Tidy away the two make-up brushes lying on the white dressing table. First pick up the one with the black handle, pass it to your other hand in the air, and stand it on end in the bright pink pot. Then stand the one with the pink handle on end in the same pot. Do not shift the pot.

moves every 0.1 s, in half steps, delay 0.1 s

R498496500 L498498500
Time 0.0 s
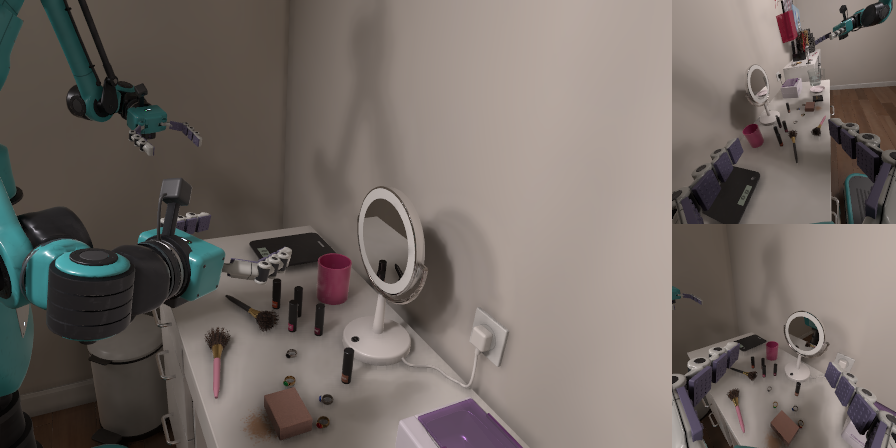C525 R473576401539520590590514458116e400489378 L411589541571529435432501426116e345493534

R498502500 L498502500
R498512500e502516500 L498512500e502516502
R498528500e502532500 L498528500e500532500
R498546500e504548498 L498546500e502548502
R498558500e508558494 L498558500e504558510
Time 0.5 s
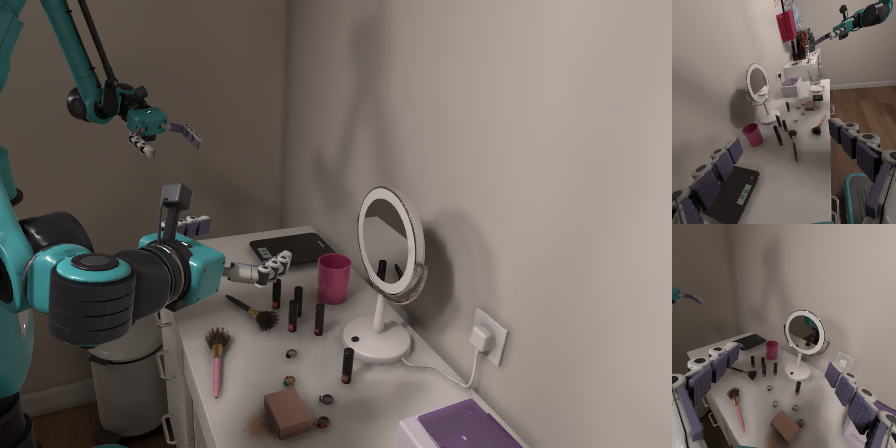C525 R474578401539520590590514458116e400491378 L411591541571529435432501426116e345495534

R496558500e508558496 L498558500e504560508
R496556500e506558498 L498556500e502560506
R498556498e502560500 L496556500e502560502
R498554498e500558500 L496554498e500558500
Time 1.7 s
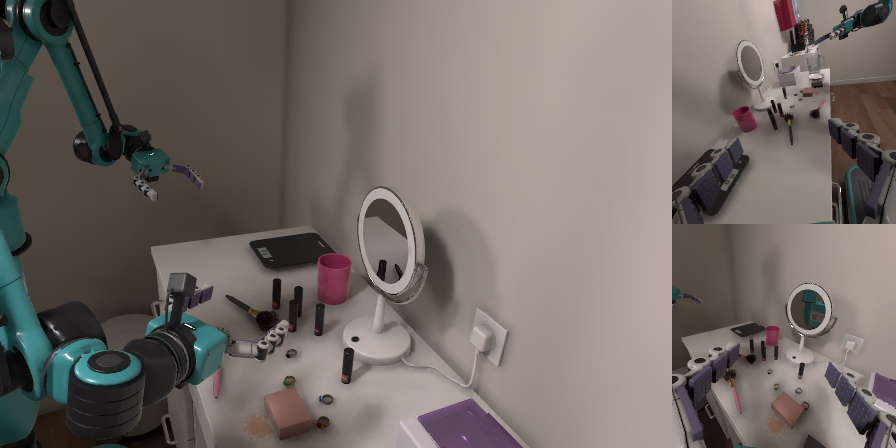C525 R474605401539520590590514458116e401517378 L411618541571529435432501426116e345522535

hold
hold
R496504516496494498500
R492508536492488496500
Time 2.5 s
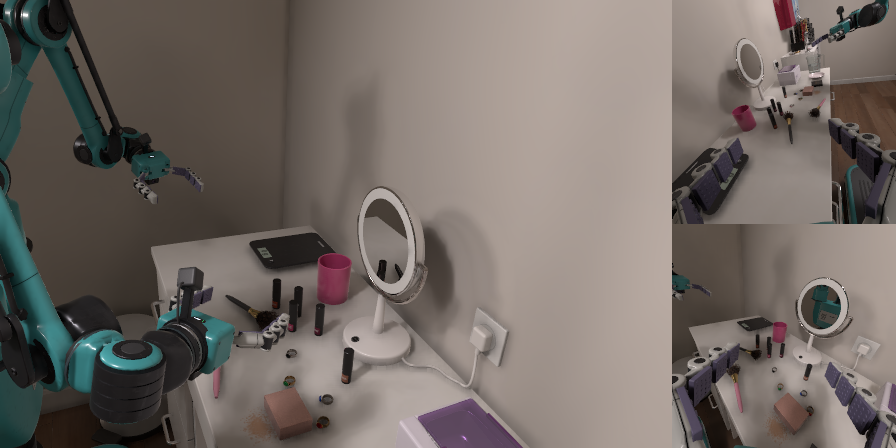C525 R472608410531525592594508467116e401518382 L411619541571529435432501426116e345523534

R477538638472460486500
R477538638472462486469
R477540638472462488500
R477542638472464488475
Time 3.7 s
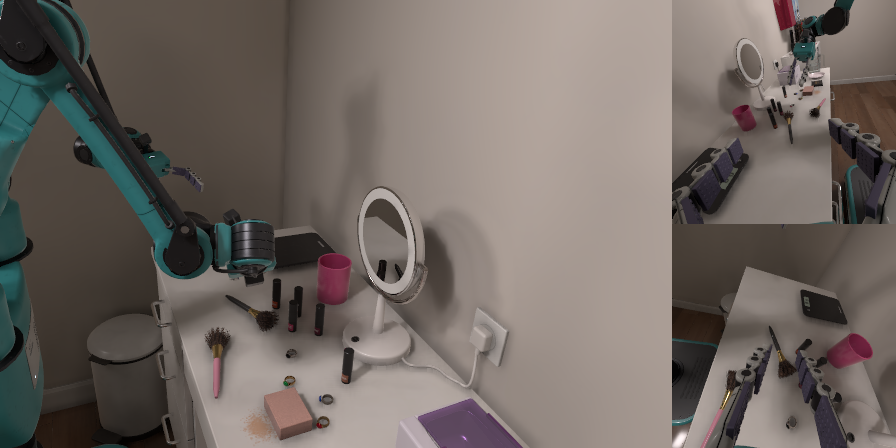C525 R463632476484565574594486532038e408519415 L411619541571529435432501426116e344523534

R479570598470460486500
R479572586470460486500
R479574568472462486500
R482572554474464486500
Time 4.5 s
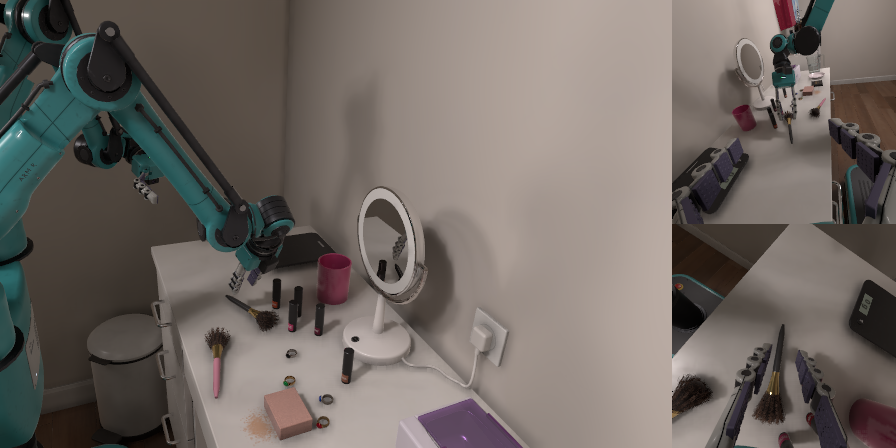C525 R457654500470586542570490570038e415531437 L411619542571529435432501426116e344523534

hold
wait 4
R500496496
R498494496
hold
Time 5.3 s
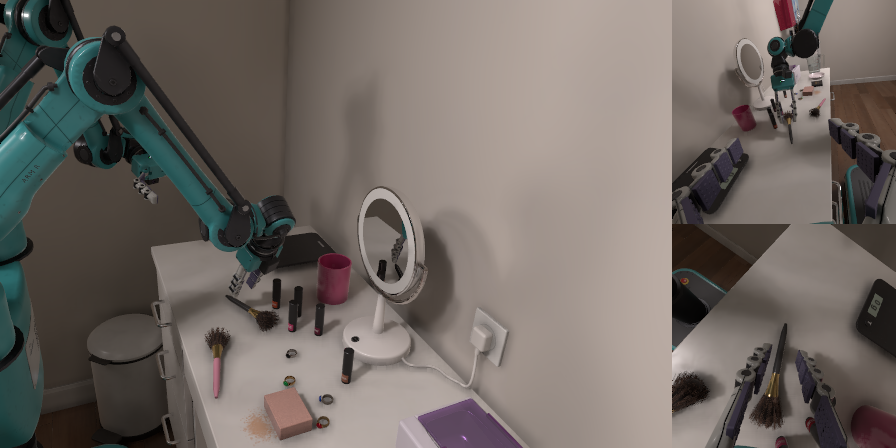C525 R457656501470587539568491573038e416532438 L411619542571529435432501426116e344523534

R498496496
hold
hold
R496514502
R492532506500500498500
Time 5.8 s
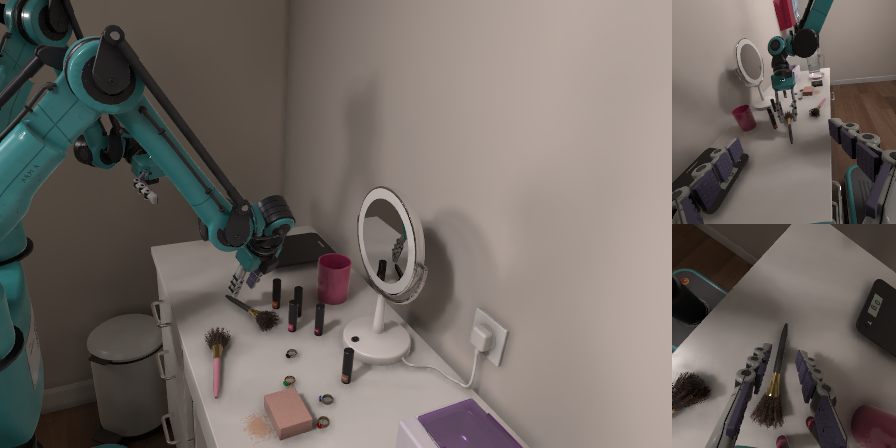C525 R457656500470587539568491572038e416532438 L411619542571529435432501426116e344523534

R488546510
R488550510
R490542506
R494530504
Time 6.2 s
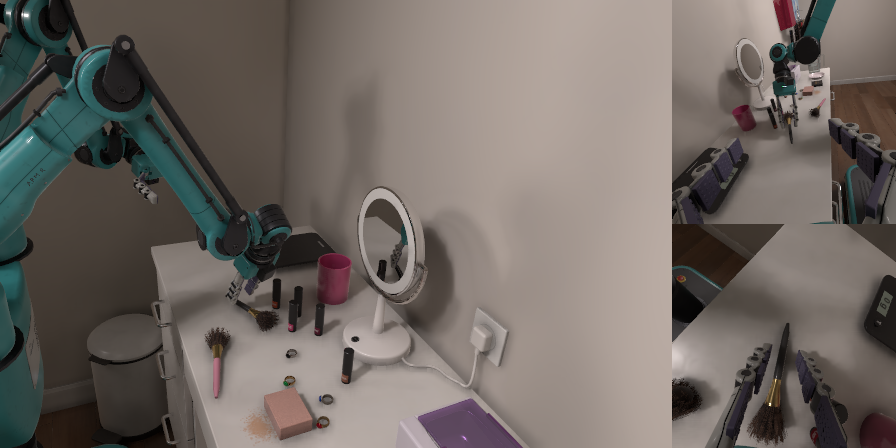C525 R455662502470587539568491572038e418535441 L411619542571529435432501426116e344523534

R496516502
hold
hold
R498496498500502500462
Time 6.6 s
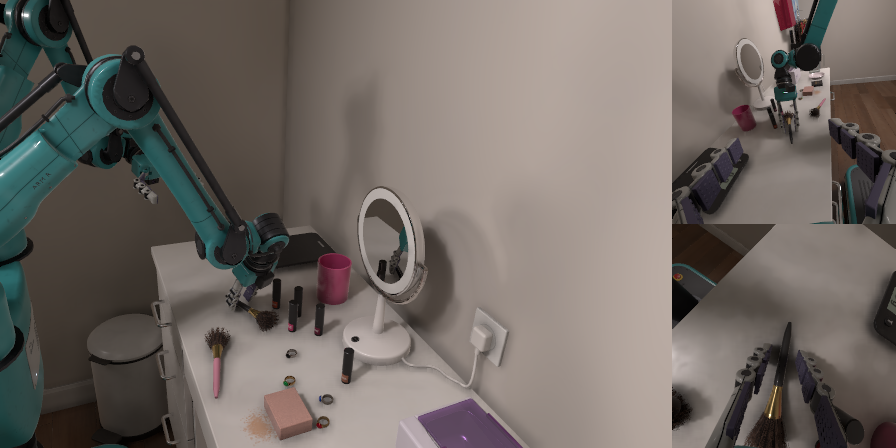C525 R455667503470587539568491572038e420538443 L411619542571529435432501426116e344523534

R500496498
hold
R500498498500500500500
hold
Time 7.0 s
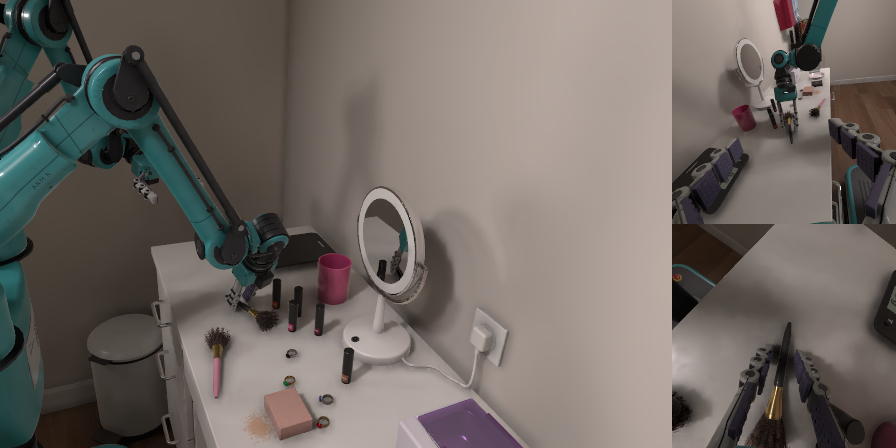C525 R454666503471587539569491572022e420538443 L411619542571529435432501426116e344523534

hold
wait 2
R498480498 L500492494506504498500
R498462498500498498500 L502488492512508494500
R496450498504488492500 L506480486522516490500
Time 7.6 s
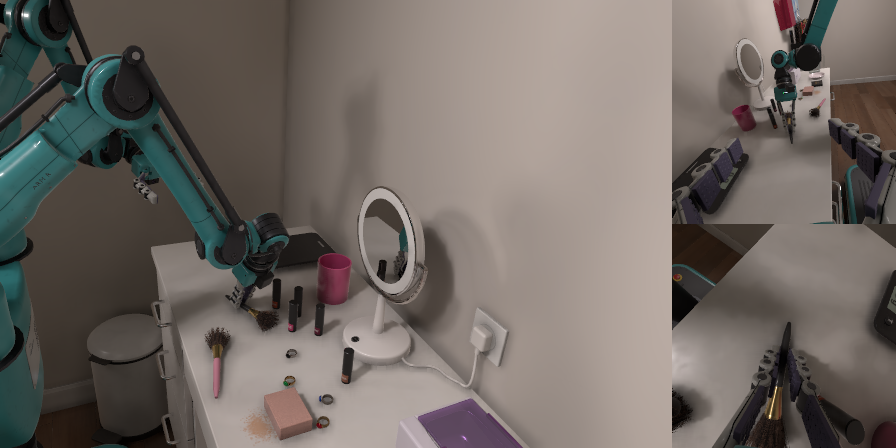C525 R455666503471587539569491572013e420538443 L411619542570529435432501427116e344523534

R494448498506478486500 L510474482528520486500
R494450498510470480500 L512468478534524484500
R494452498510466478500 L514464478536526482500
R494454498512464476500 L514462476538526482500
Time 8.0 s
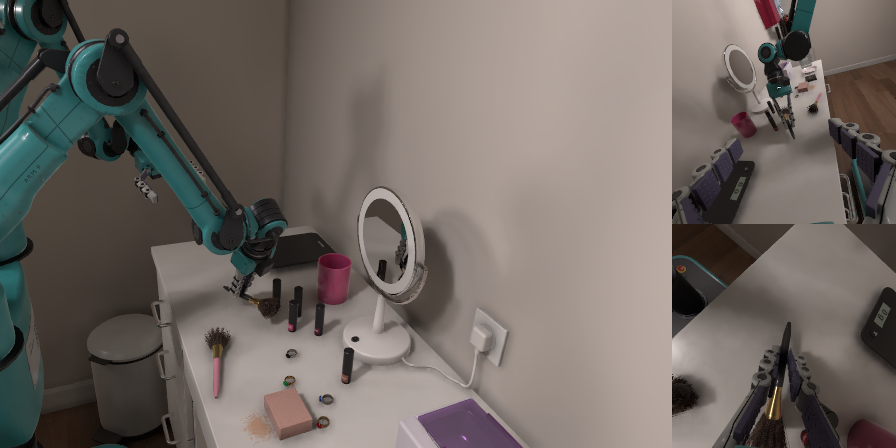C525 R454659503472588538561485578013e415532440 L412616539566534433426515435116e344519528

R492454498512464476500 L514462476538526482500
R490454500512464476500 L516462474538526482500
R488454500510464476500 L516462474538526482500
R488454500510464476500 L516460474538526482500
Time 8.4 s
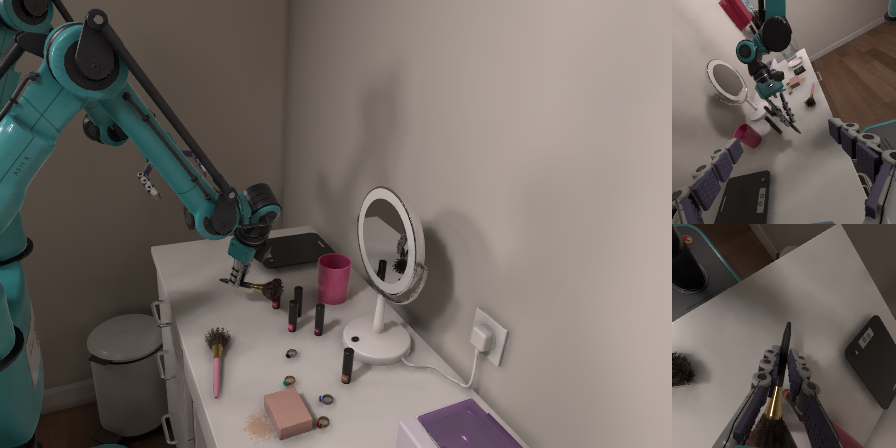C525 R453652503476589539541473587013e409526438 L415610536559542431420535452116e342514519

R488454500510462476500 L516460476538526480486
R488454500512462476500 L516460474536526480500
R488454500512464476500 L516462474536526482471
R486454500512464476500 L518462474538526482500
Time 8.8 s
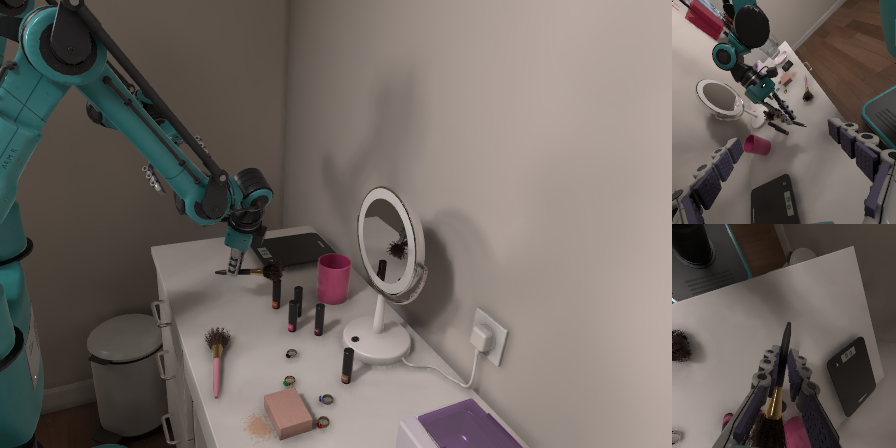C525 R451645503480590539518464591013e403521435 L418604532554551433418552474110e339510509

R484454500512464476500 L518462474538526482483
R484456500512464476500 L518462474538526480500
R484456500510464476500 L518464474538528482482
R484456502510464476500 L516466476538528482500
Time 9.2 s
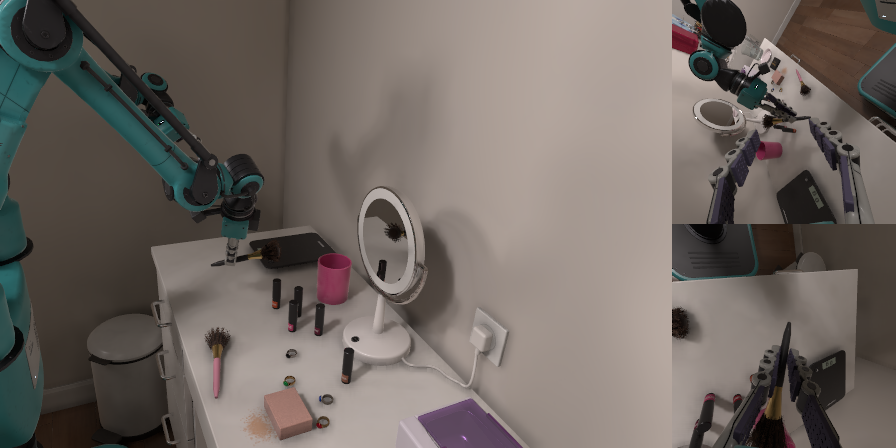C525 R449638503484590541494457590013e397517431 L421599529549560437422563498073e335508500

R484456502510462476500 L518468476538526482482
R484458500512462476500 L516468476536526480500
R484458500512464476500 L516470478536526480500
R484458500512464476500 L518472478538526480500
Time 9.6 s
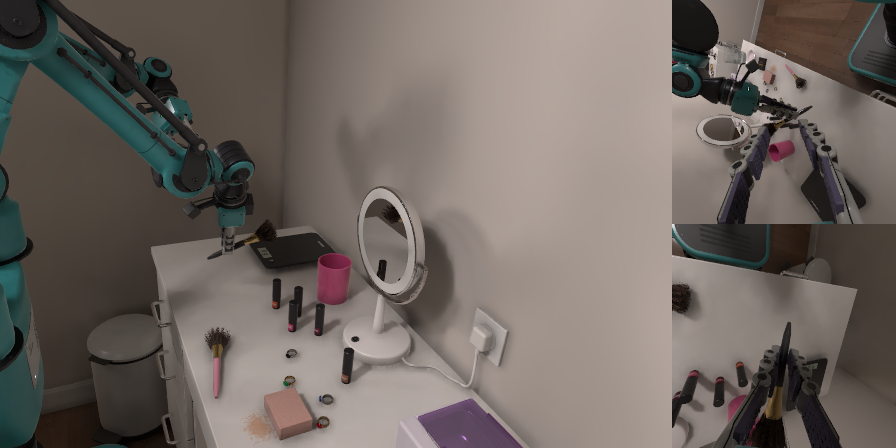C525 R447631504487589543470455584013e391513427 L424594525546568443430567524044e330506492

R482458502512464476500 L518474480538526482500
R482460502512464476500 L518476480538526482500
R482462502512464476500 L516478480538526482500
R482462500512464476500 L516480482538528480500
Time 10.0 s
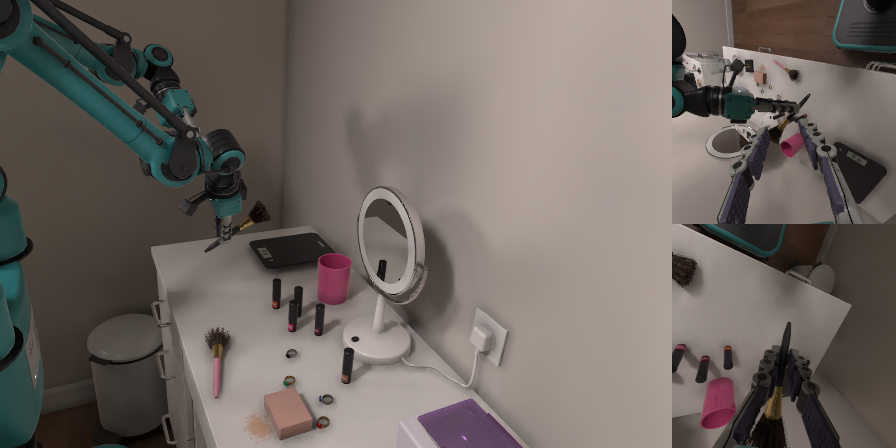C525 R444625504489588547448455573013e385511423 L427590522545574451442566548044e325506487

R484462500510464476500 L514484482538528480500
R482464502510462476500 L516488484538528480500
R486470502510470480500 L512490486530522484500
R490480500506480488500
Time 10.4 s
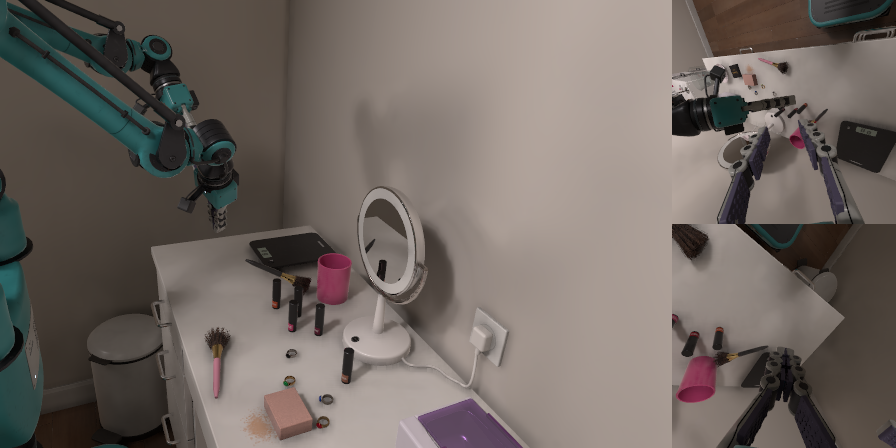C525 R442619504491586550429460557000e380509420 L430588519547579460458559569044e320506483

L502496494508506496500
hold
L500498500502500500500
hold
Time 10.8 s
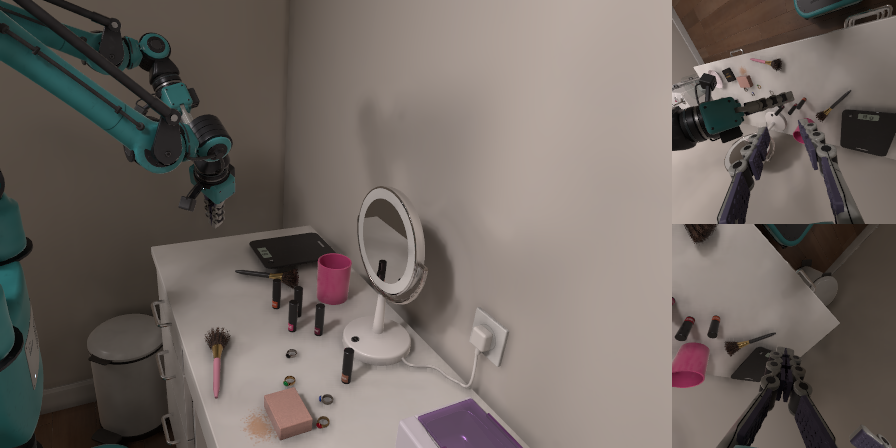C525 R441617505491585551422462550000e378508418 L431587518547580464465555576044e318506482

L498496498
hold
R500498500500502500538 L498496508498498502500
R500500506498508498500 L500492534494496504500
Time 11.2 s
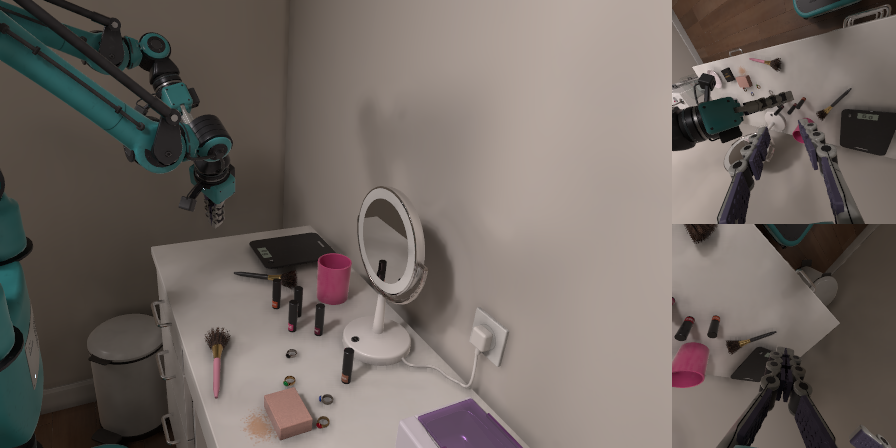C525 R441617505491585551422462550000e378508418 L431587518547581464465554576044e318506482

R502504516496516496500 L506490562490492508500
R504510528494528496500 L517486590486488510500
R508516540492536494500 L529486604484486512500
R510520546492542494500 L543484610482486514500
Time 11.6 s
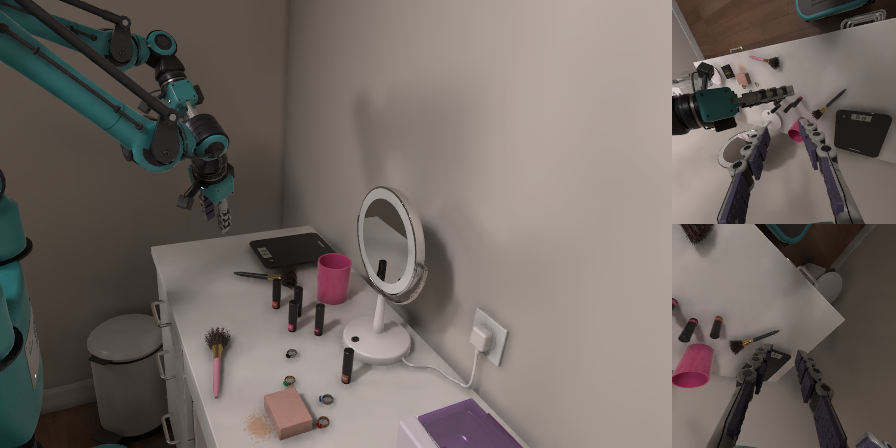C525 R441618507496586550426464556038e378508419 L432586526546580462460556572044e324506486

R510522550490544492500 L553486610482488514500
R512524550490546492500 L563486608484486514500
R512526552492546492500 L567488603484486514500
R512530554492546492500 L569488597484486512500
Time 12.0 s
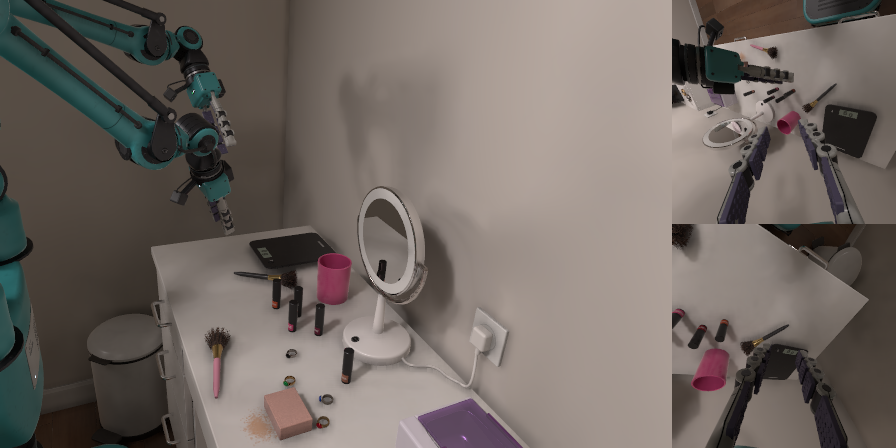C525 R443622515511589544440470574038e379509423 L440584544543580457451560563044e338508500

R512532552492546492500 L565488587484488512500
R512536550492546492500 L553490568488488510500
R514540548492546492500 L538492546490490506500
R514544546490544492500 L520494522
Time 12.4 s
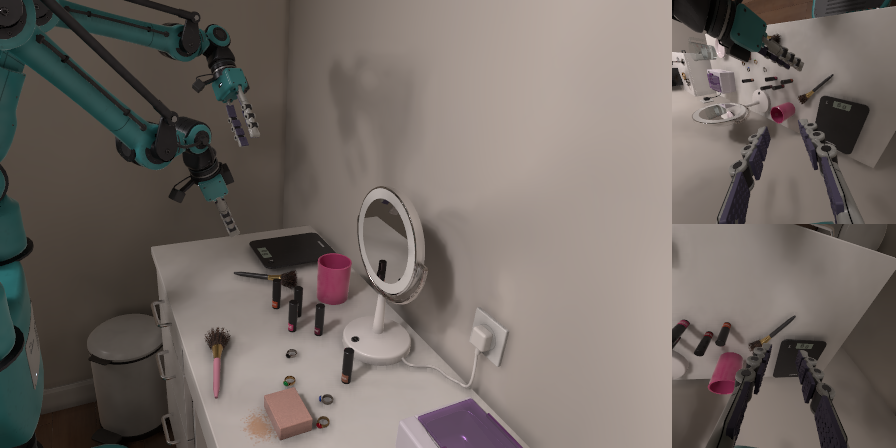C525 R445628524525590535460477589038e381512433 L451583560540579453442561554044e351515514

R516548542490544492500
R516552538490546492500 L502496500500500500500
R518558534490546494500
R518562528490546494500
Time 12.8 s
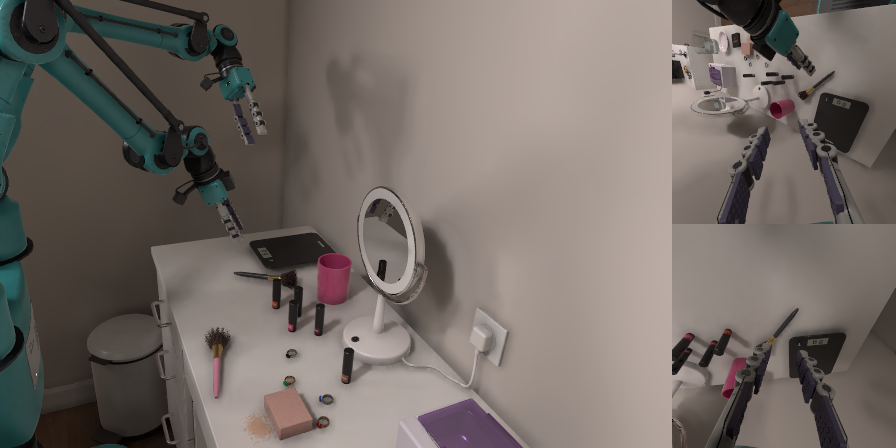C525 R448636531536591522483483597038e385519445 L454582563540578452440562551044e354517517

R518566524490544494500
R520570516492544492500
R518566510492540492500
R514556504494532494500
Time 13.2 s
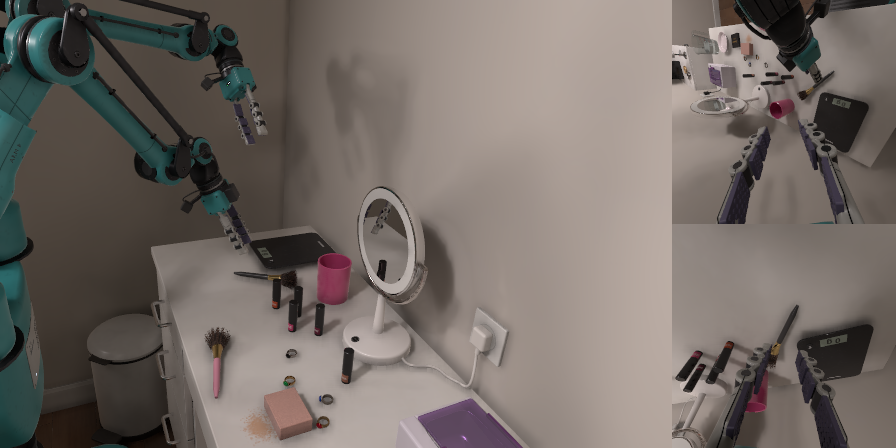C525 R451647536543590507507489599038e388528459 L454582563540578452440562551044e354517517

R510538500494522496500
R504520498
R500508496498506500500
hold
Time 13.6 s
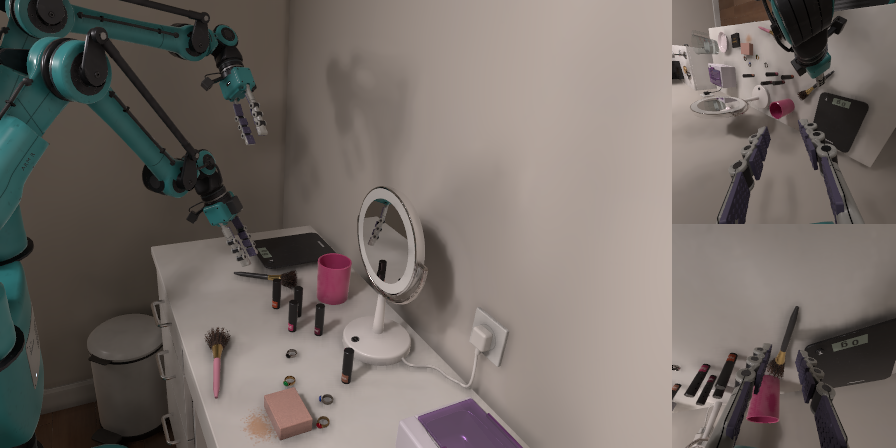C525 R453655536546589498522492597038e390536466 L454583563540578452440562551044e354517517

R500498498
hold
hold
hold
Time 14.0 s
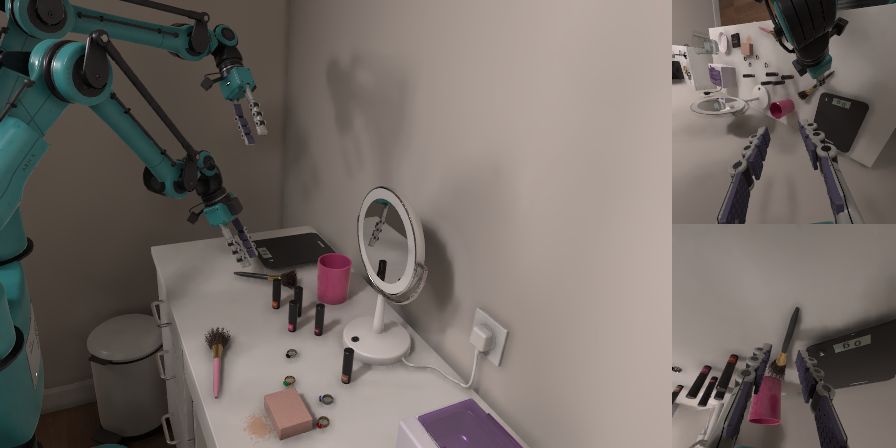C525 R453656536546589497523492597038e391537466 L454582563540578452440562551044e354517517

L498494496
L498492494
hold
hold
hold
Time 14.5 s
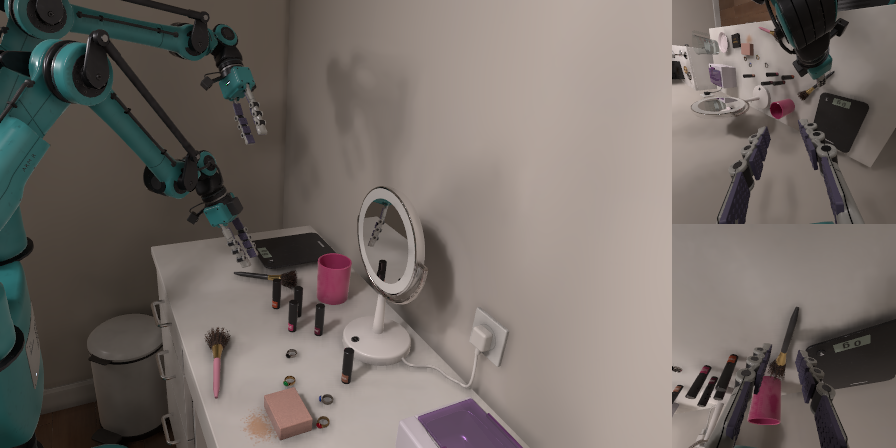C525 R453656536546589497523492597038e391537466 L454582563540578452440562551044e354517517

hold
R504514502502502500500
R510534504
R516550506
R516554504502502500500
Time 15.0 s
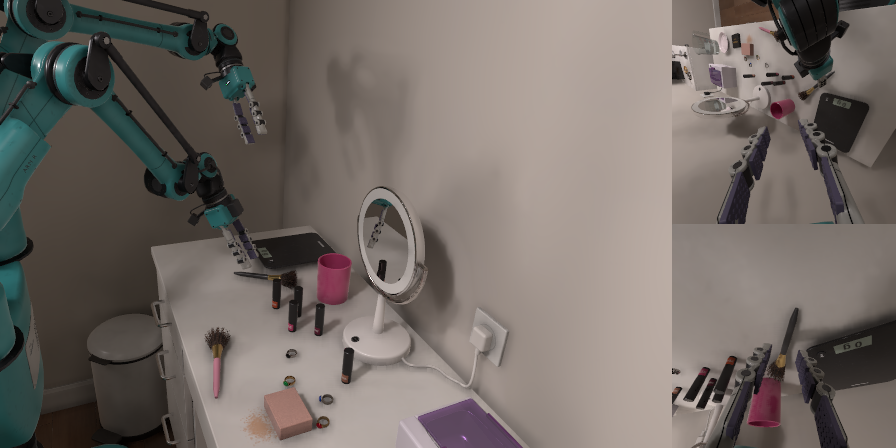C525 R454658537546589497523491597038e391538468 L454582562540578452440562551044e354517517

R514546502
R508532500
R504516498
R502506498
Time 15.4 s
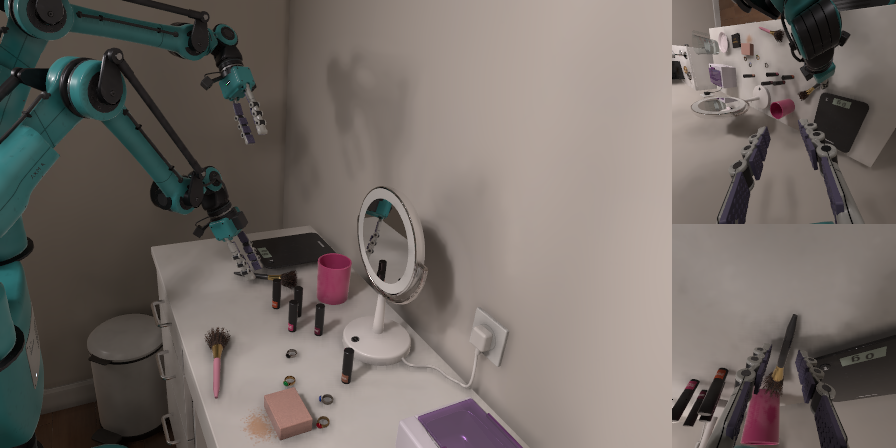C525 R456666538546589497524491597038e394544471 L454582562540578452440562551044e354517517

hold
R500498498500500500462
hold
hold
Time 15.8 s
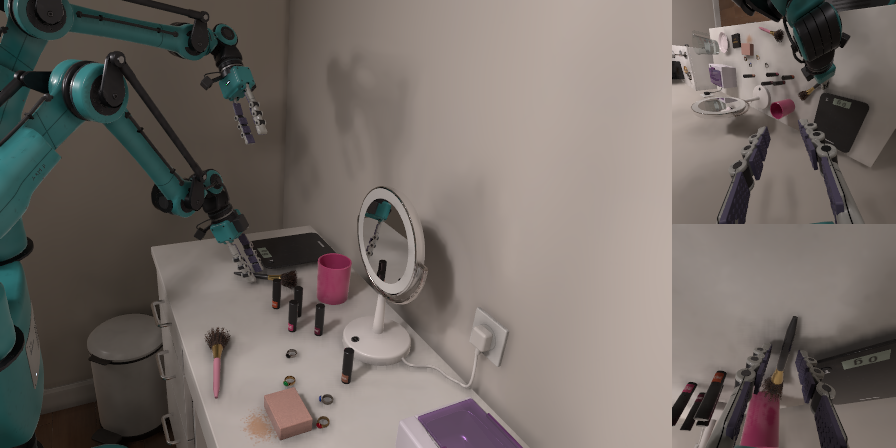C525 R457667538545589497524491597038e395545472 L454582562540578452440562551044e354517517

hold
hold
hold
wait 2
R500478496 L504496494
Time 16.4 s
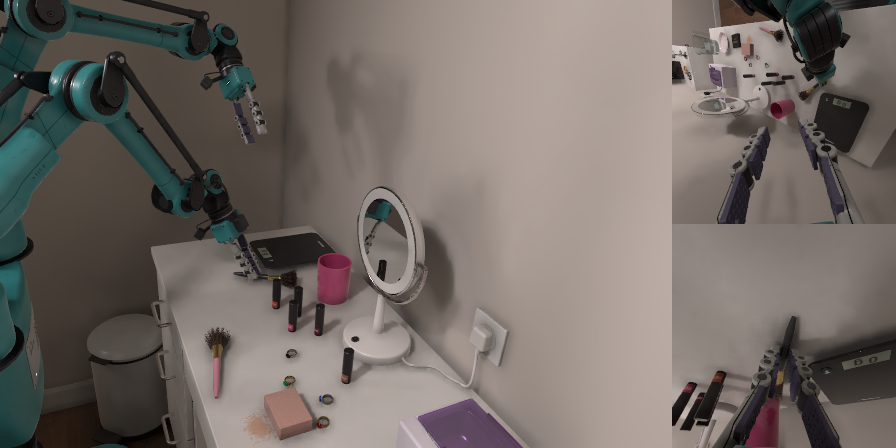C525 R457667538545589497524491597012e395545472 L454582562540578452440562551044e354517517

R502458496500498498500 L510496490500498500500
R506442494500486496500 L520496484498498502500
R510434492498472492500 L528498480
R514432488498462490500 L534500478498498502500
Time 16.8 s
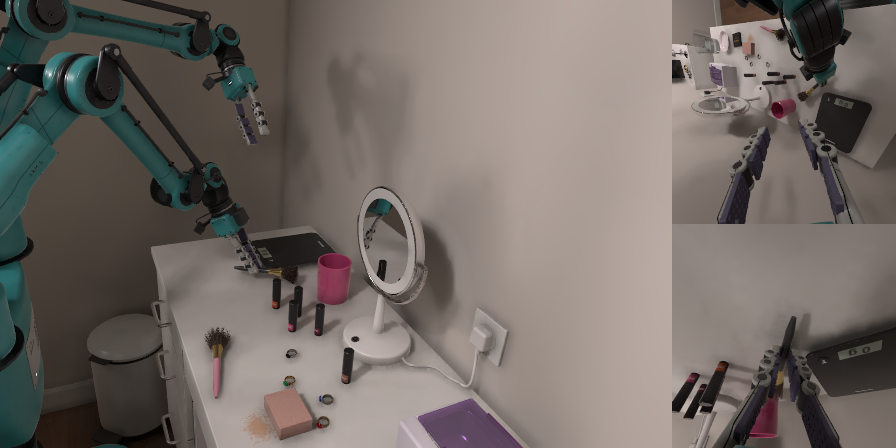C525 R457661537546589499520491597012e394542470 L456582561540578452439562550044e355517517

R518430486498456488500 L536500476498498502500
R522428484498454488500 L536500476
R524426482498454488500 L534498476498498502500
R528426480498454488500 L536500476
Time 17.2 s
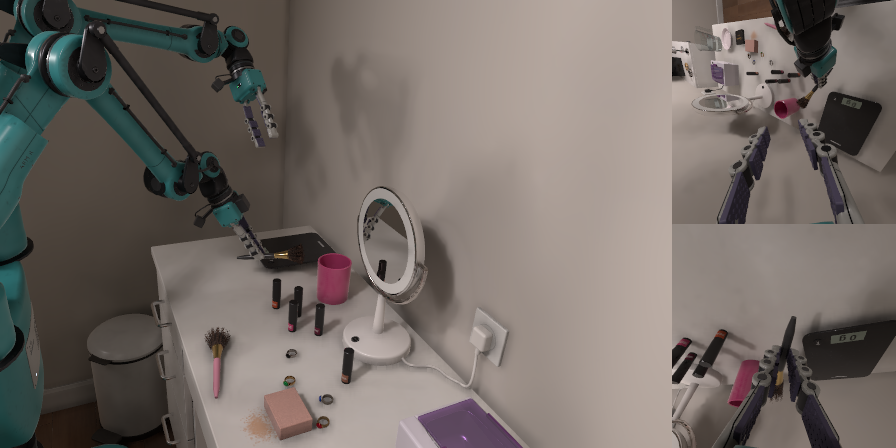C525 R460651536550586509496492600012e392533462 L462583558539578451438562549044e358519517

R530426478498454488500 L536500474498498502500
R534426476498454488500 L536502474
R536428474498454488500 L536502474498496500500
R536428474498454488500 L536502476498498500500
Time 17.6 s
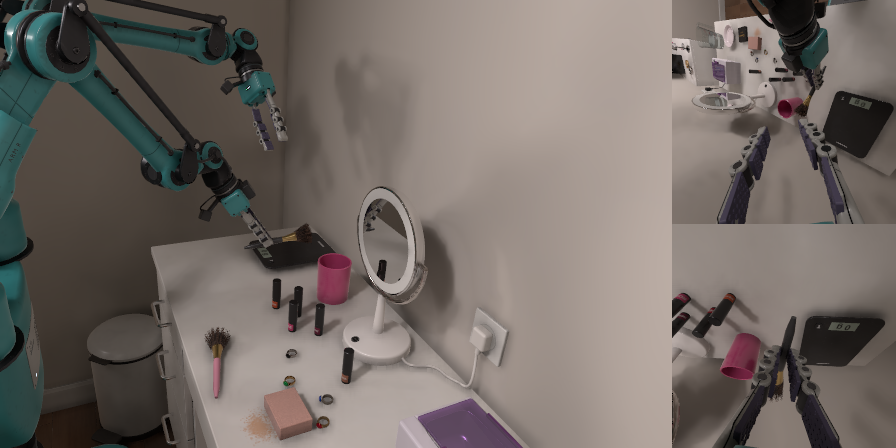C525 R465639532551583521470494595012e391525453 L468583554539578451437561548044e361520517

R538428474498454488500 L534502476498498502500
R540428472500454488500 L534502476498498502500
R540430470500454488500 L534504474498498502500
R540430470500454486500 L534506474
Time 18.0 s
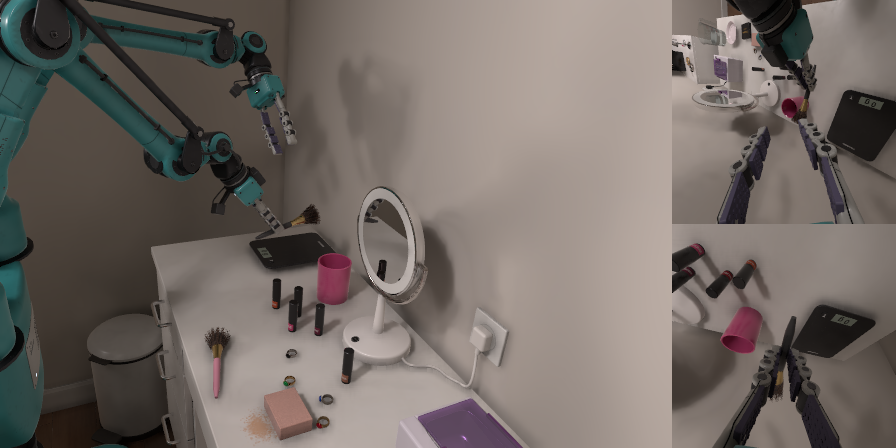C525 R472628529549580533446498584012e390519443 L473584551538578450436561546044e364522517

R540432470498454486500 L534506474498498502500
R540434472498454486500 L534508474
R540436472498454488500 L532510474498496502500
R538438472498454488500 L530512474
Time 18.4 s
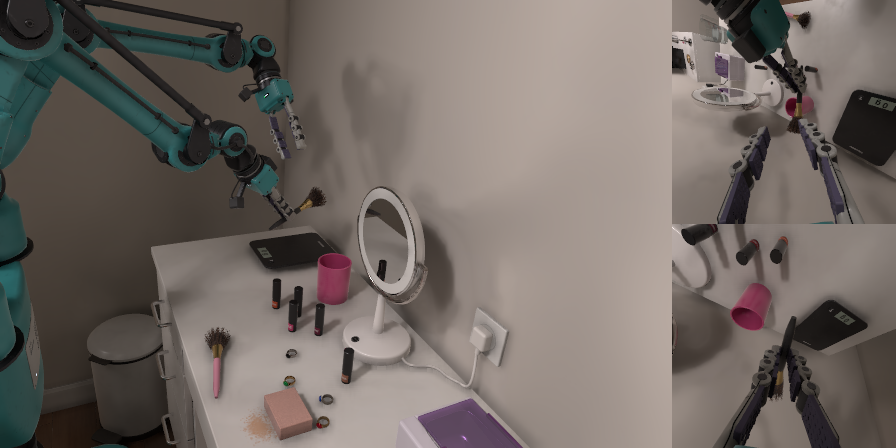C525 R478618524544578545426503568012e389515434 L479586547538578450435561545044e367524517

R536440472498454488500 L528514472496496502500
R534444474500454488500 L526516474
R532448476500456488500 L524518476496498502500
R526458480500464490500 L518516480
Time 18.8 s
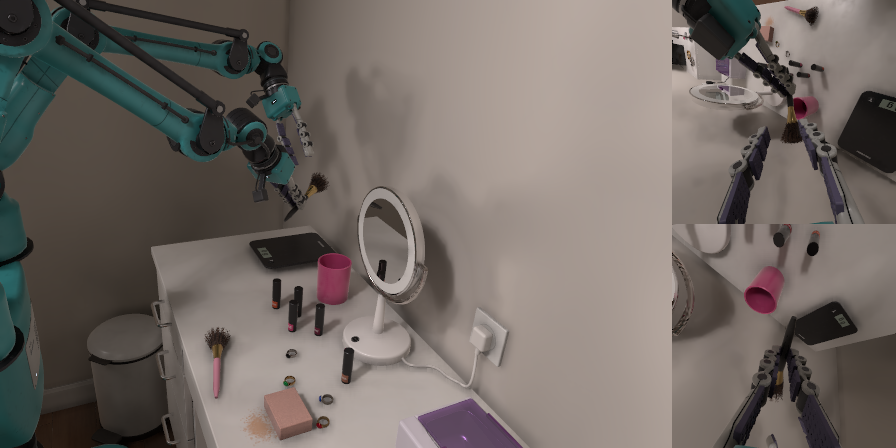C525 R484609520536576554412508547012e389513428 L484589543538577449433561542044e370526517

R518470484500472492500 L512510484
L506504490
R502490496
R500494498
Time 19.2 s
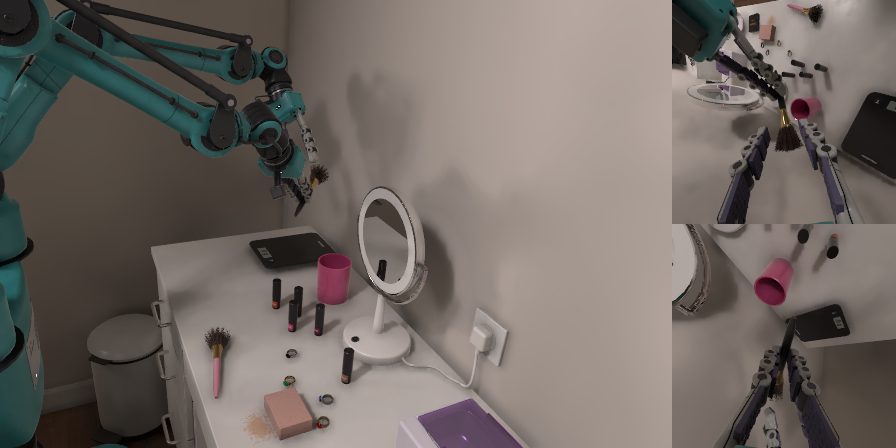C525 R487605518531575559406512533012e390513426 L486591541538577449433561542044e372527517

L498498498
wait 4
L498496500
hold
hold
L502506494
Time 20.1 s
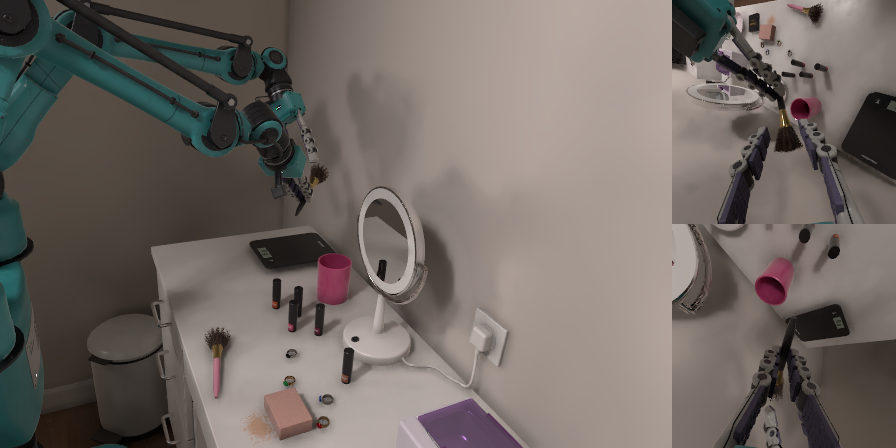C525 R488605518530575559406512533012e390513425 L486591541538577449433561542044e372527517

L508518486
L514530476
L520538470500498500500
L520540468
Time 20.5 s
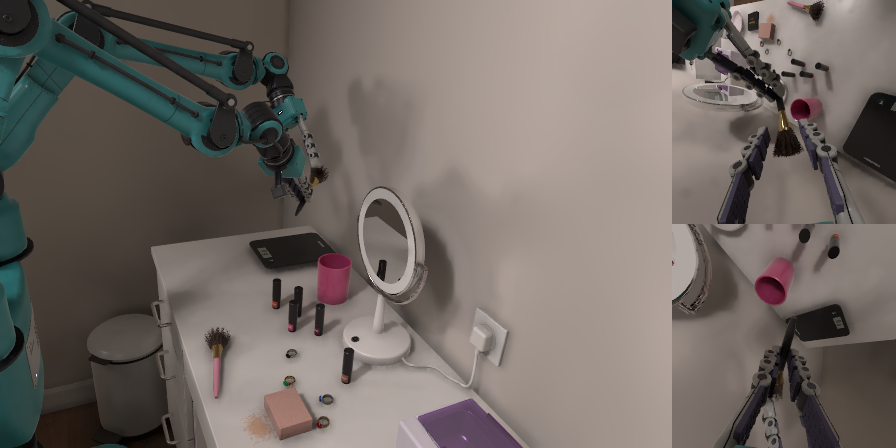C525 R487605518530575559406512533012e390513425 L488595539538577449433561542044e373528517

L518536470
L512526478500500500500
L508516486
L504508492
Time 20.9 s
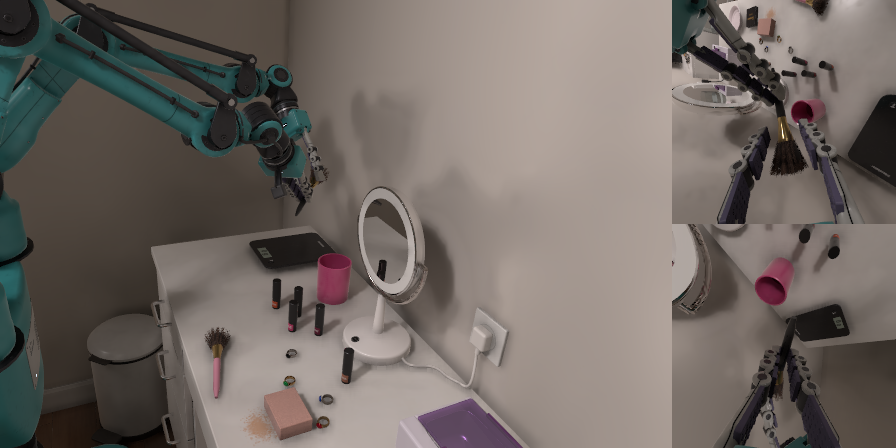C525 R488605518530575559406512533012e390513425 L491601535538577449432561541044e375529516

hold
hold
L498496496500500500460
L498496498500500500460
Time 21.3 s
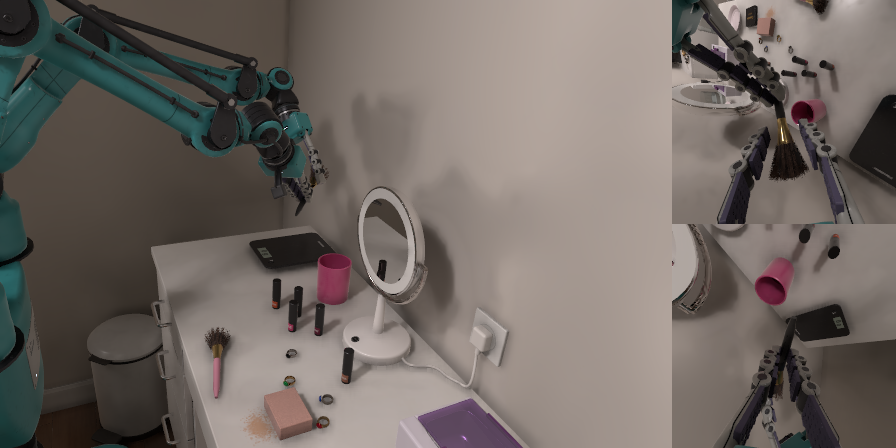C525 R488605518530575559406512533012e390513425 L491602534538577449432561541044e376530516

L498496498500500500460
L498496498500500500465
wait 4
R498496498500500500526
hold
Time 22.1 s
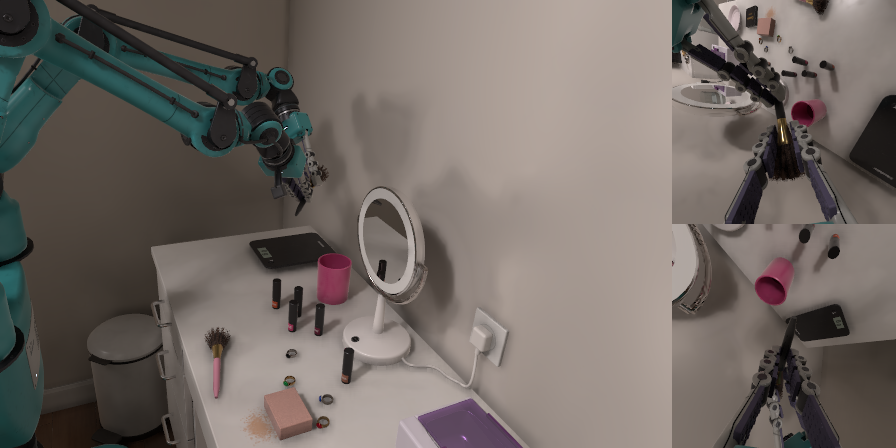C525 R487604518530575559406512533012e390513425 L491602534538577449432561541020e376530516

hold
hold
hold
hold
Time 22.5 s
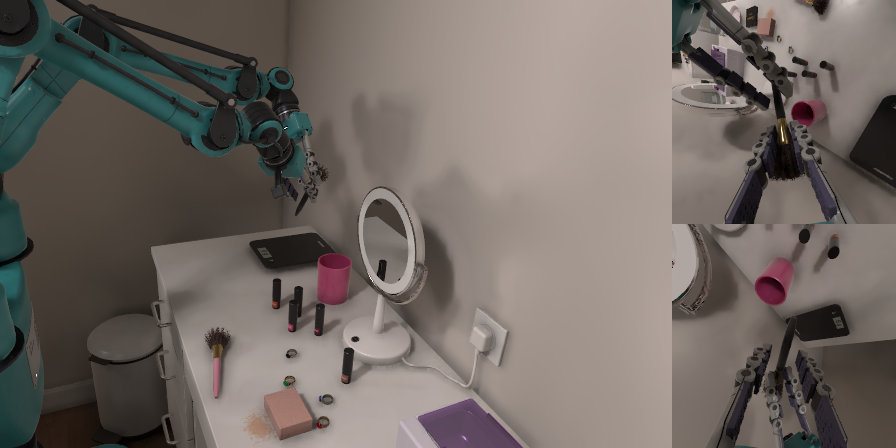C525 R487604518530575559406512533038e390513425 L491602534538577448432561541020e376530516

R496486488
R490468468
R486448438
R485434410 L498496498
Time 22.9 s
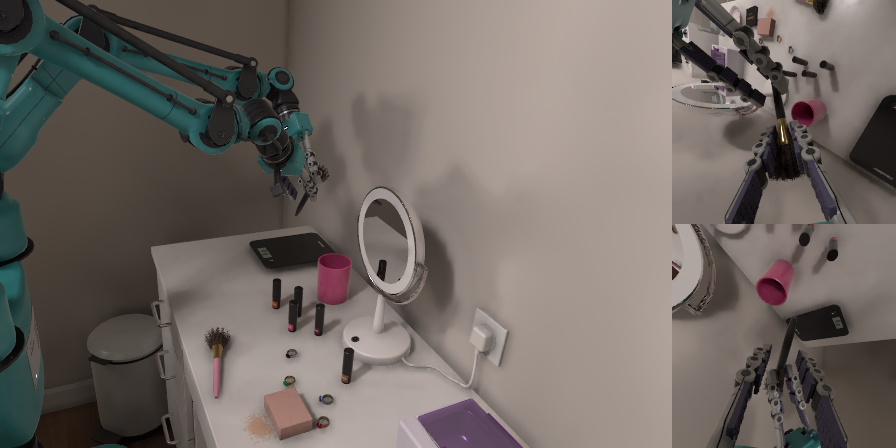C525 R487602515530575559406512533038e389512424 L491602534538577448432561541020e376530516

R489432390 L500496496502502498500
R497434380 L504494494508506494500
R503440374 L512492492514510488500
R507444370 L518490486522516484500
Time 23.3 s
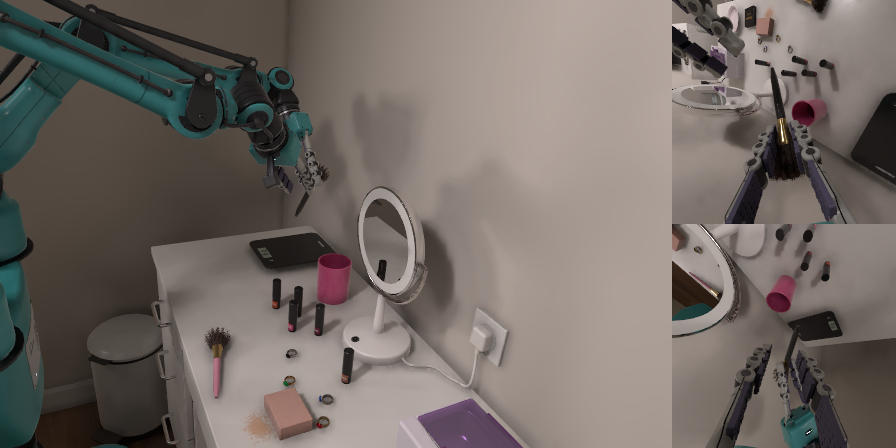C525 R486592498530575559406512533038e380508415 L492601534538577449434561544020e376530515

R511450366 L522490482528520478500
R513452366 L526490480530522476500
R515456368 L530492478532524474500
R517460370 L530494478532524474500
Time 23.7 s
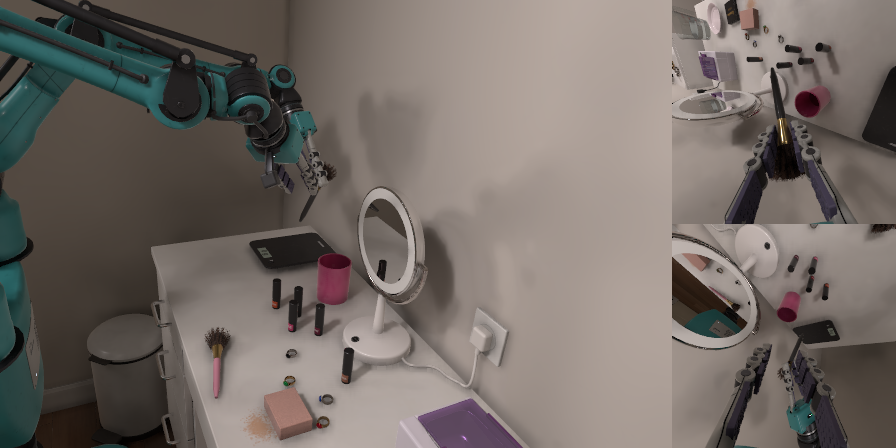C525 R487584477530575559406512533038e372506409 L496600531542579456447561559020e376528513

R517466384 L530498478532524474500
R513472408 L530500478532524474500
R508480438 L530502478532524474500
L530504478532524476500
